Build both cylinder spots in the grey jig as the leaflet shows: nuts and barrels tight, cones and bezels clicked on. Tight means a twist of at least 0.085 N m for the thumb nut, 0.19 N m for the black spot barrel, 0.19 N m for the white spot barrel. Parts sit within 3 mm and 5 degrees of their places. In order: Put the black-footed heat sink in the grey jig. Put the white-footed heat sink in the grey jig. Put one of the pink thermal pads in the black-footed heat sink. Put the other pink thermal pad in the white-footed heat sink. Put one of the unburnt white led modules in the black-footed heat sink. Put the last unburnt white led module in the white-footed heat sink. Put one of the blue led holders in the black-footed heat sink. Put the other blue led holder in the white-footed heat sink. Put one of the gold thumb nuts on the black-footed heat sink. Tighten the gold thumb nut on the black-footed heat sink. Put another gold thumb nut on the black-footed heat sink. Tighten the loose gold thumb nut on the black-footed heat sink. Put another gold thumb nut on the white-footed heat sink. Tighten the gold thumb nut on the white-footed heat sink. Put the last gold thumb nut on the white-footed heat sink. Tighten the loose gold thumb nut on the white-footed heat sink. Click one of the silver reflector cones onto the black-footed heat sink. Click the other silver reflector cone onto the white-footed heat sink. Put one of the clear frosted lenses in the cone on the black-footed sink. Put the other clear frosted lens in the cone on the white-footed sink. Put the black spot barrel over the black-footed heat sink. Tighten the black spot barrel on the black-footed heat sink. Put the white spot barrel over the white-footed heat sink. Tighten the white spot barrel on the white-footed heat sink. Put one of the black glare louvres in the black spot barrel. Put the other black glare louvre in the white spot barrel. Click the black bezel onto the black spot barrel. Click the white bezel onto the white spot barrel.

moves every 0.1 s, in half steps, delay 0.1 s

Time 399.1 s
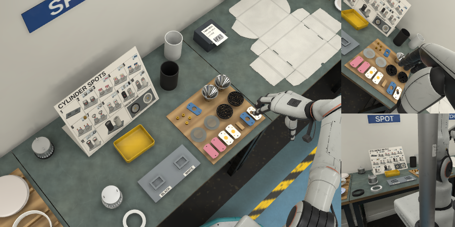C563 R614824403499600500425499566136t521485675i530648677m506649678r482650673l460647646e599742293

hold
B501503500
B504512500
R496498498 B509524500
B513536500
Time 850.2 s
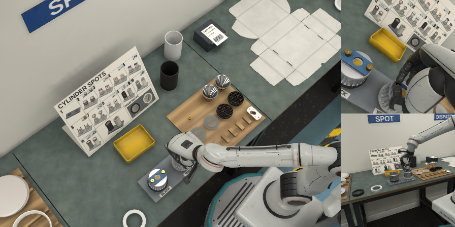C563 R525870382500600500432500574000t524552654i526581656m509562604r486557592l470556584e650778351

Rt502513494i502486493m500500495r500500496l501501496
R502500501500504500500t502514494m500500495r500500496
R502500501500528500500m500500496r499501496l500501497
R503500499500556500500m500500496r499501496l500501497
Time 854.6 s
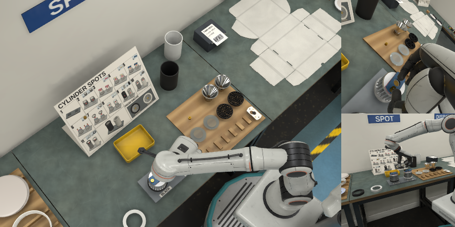C563 R526865382500600500554500584012t524543655i525590657m509562605r486557594l470556585e613782352

R510486531499464502500
R511492534501464503500
R513496535502462501500
R511500534502464501500
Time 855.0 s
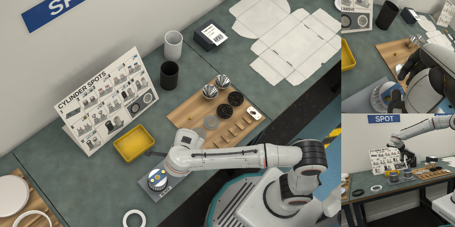C563 R527862388500600500529500596012t524542655i525590657m509562605r486557594l470556585e624779352

R510504536501464503500
R513504535501464503500
R513506535501464503500
R511508534501464503500
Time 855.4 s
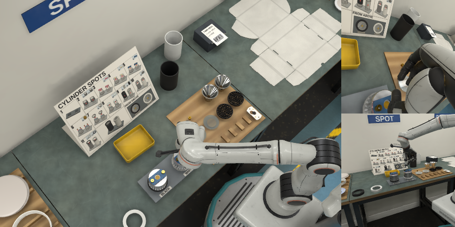C563 R529862396500600500500500600012t524542655i525590657m509562605r486557594l470556585e635778352

R511510534500464500500
R511508534502464501500
R511510534501464503500
R511510534501464503500
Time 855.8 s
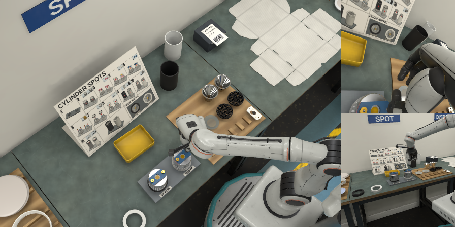C563 R531865403501600500472500596012t524542655i525590657m509562605r486557594l470556585e643778351

R511512534501464503500
R512512532501466503500
R512514532499464502500
R509512533499464502500
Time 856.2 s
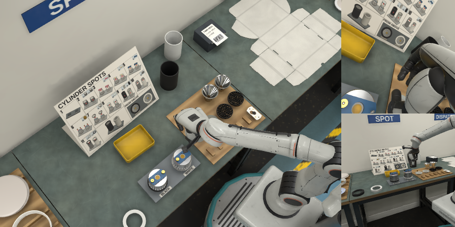C563 R533868410501600500446500584012t524542655i525590657m509562605r486557594l470556585e648778349

R511512534501466503500
R511512534501464503500
R510514531499466502500
R510514531499468502500
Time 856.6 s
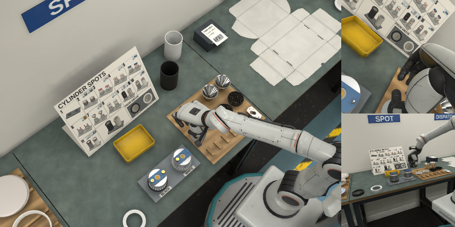C563 R534871417501600500425501566012t524542655i525590657m509562605r486557594l470556585e648778348

R508514530501468503500
R508514530499468502500
R510514531499468502500
R510514531499466502500
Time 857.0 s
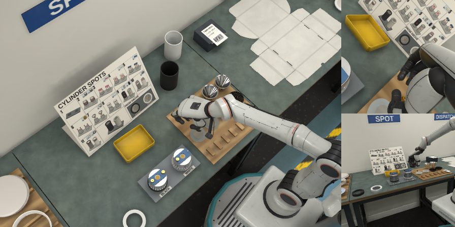C563 R536874423500600500410500544012t524542655i525590657m509562605r486557594l470556585e643778351

R508516530499464502500
R508516530500462500500
R511518529500464500500
R510516531500464500500
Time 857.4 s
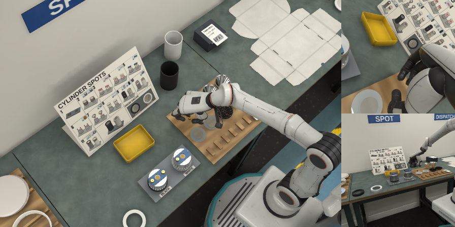C563 R537877430500600500402500517012t524542655i525590657m509562605r486557594l470556585e637778357

R508516530500464500500
R508518530500464500500
R508516526498466499500
R507514523498472499500
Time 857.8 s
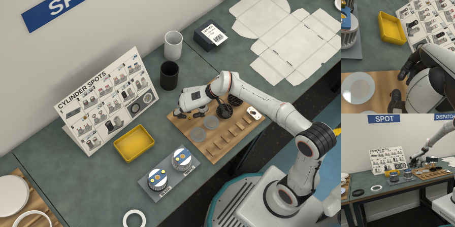C563 R539881436499600501401499489012t524542655i525590657m509562605r486557594l470556585e630780368

R506510516500482500500
hold
R502498501500498500500
hold
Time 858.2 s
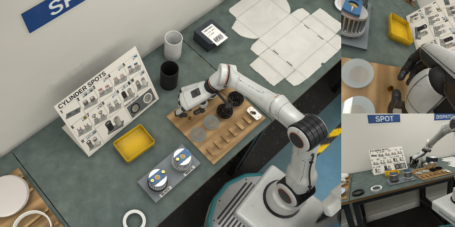C563 R540883440499600500403499475012t524542655i525590657m509562605r486557594l470556585e626782374

hold
R501506498
R501520498
R501530498
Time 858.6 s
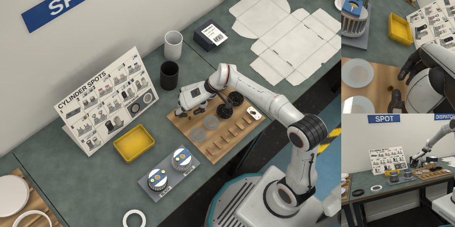C563 R540884440499600500403499474012t524542655i525590657m509562605r486557594l470556585e626782375

R501534498
R503528499
R503522499
R503510499
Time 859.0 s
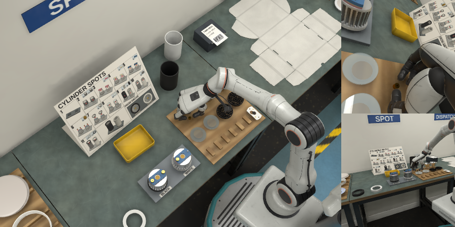C563 R540891440499600500403500474012t524542655i525590657m509562605r486557594l470556585e624783377

R503504499
hold
Ri500501501
Rt500506500i500498501
Rt500507500i500496501
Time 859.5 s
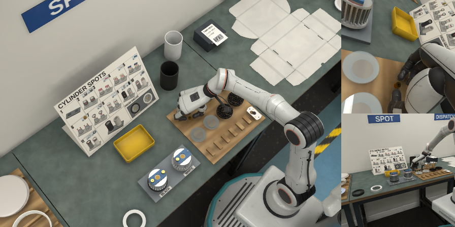C563 R539892440499600500403499475012t524543654i525590656m509562605r486557594l470556585e624783377

Rt500505500
Ri500496501
Rt500501500i500496501
Rt500502500i500496501
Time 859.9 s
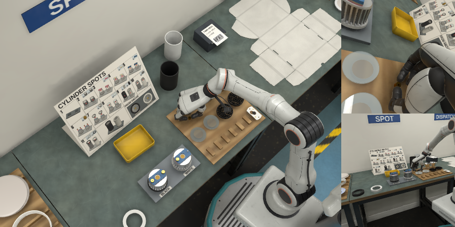C563 R539892440499600500403499475004t524549655i525585656m509562605r486557594l470556585e624783377

Rt500503500i500496500
Rt500504500i500496500
Rt501499500i500500501
Rt501501499i500499500m500500499r500500498l500500499
Rt501502498i501497499m500499495r500500496l500500496
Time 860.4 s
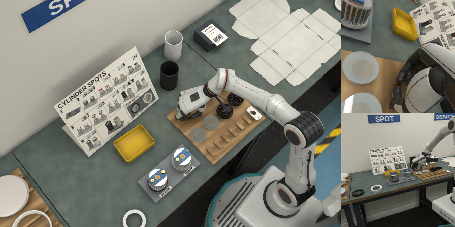C563 R539892440499600500403499475000t524551655i526582656m509562605r486557594l470556585e624783377

Rr500500496l501500496
Rt500503499m500500495r500500496l501501496
R503500499m500500495r500500496l501501496
R503494499r500501496
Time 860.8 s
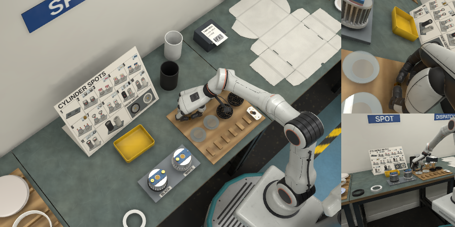C563 R539892440499600500403499475000t525551654i526581655m509561600r486557589l470556580e624783377

R503486499m500500496r500501496l500501497
R500480500
R501478498t500503499i500497499m500501497r499501497l500501497
R501474498500498500500
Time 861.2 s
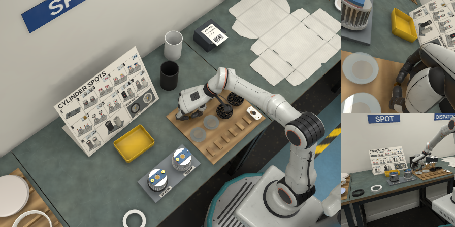C563 R540890440499600500403499475000t524551654i526581656m509561594r486558584l470558576e625783376

R501468494500492500500m500502498r499502498
R499464478500480500500
R495460463500468500500
R495462454498464499500
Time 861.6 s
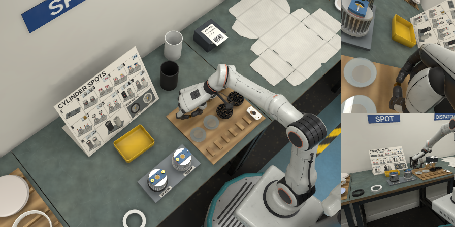C563 R539884438499600501405499467000t524551654i526581656m509563592r485559582l469558574e626782375

R495468449498464499500
R495472445498464499500
R495472445498464499500
R493474444496464498500
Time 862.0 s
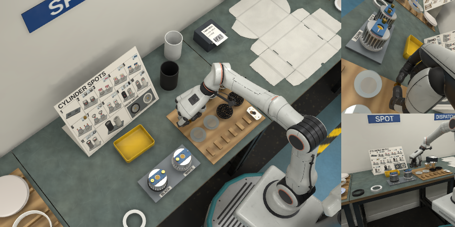C563 R538876427498600501418499443000t524551654i526581656m509563592r485560582l469558574e625782373

R493476444496464498500
R494476442498464499500
R494476442498464499500
R494478442496464498500
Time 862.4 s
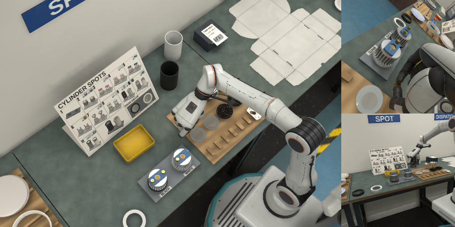C563 R537871415498600501436500423000t524551654i526581656m509563592r485560582l469558574e624782371

R493480444496464498500
R494478442498464499500
R496480443498464499500
R495480445496466498500
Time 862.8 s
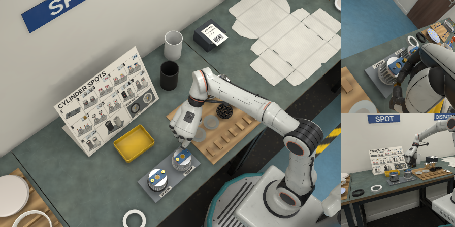C563 R535866402498600500459500409000t524551654i526581656m509563592r485560582l469558574e622782369

R495484449497470496500
R496488461499476497500
R498492475498484499500
R501496489
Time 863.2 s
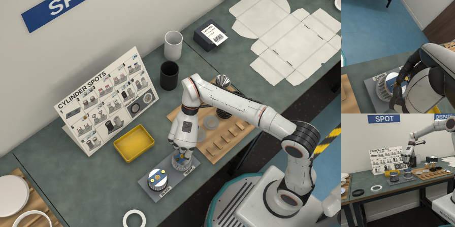C563 R534863391499600500481500402000t524551654i526581656m509563592r485560582l469558574e619782367

R502498496498498499500
hold
hold
R500506500
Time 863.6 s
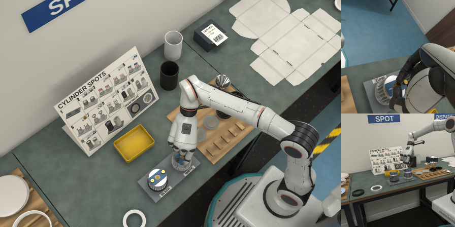C563 R534863390499600499485499401000t524551654i526581656m509563592r485560582l469558574e619782367

R502514501
R502518501
R503516499
R503514499
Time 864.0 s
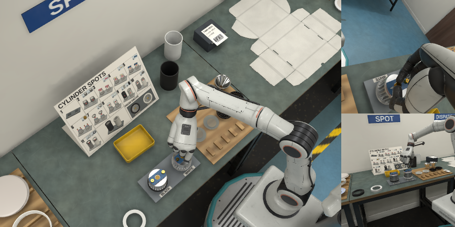C563 R533865390500600499485499401000t524551654i526581656m509563592r485560582l469558574e618783368

R502510501
R502504501
R503500499
R503500499
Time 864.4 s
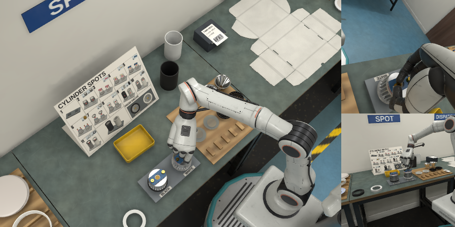C563 R533868390500600499485499401000t524551654i526581656m509563592r485560582l469558574e617783368

hold
R503500499i501496498
R503500499
hold
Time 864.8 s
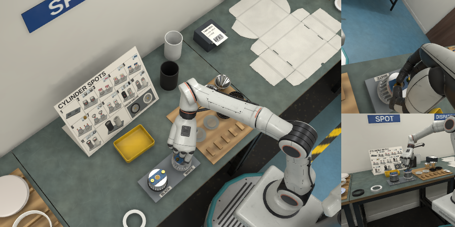C563 R534868390500600499485499401000t524551654i526581656m509563592r485560582l469558574e618783368

R502500501
hold
R502500501
hold
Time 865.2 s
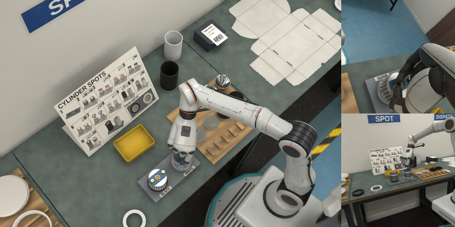C563 R534869390499600499485499401000t524551654i526581656m509563592r485560582l469558574e618783368

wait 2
R503502499
R503506499
R503508499
R502506501
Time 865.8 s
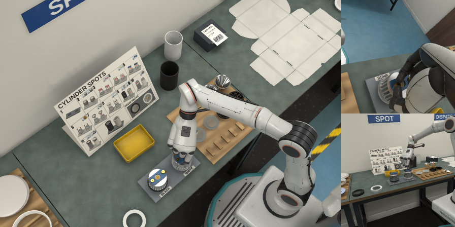C563 R534869390499600499484499401000t524551654i526581656m509563592r485560582l469558574e617783368

hold
hold
R502500501500538500500
R504500502500576500500
